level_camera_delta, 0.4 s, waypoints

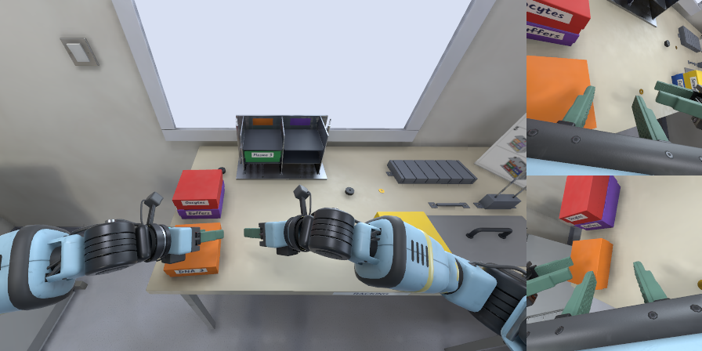R -10 462 278, -61 67 42, 79 48 38, 55. L -132 461 270, 56 66 50, 83 -48 -30, 55. Base. Head 0 44. Camera 592, 0 69 72, 100 0 0

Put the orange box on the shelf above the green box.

R495507475500499500500 L489508474499500500500 B500500500 E499500
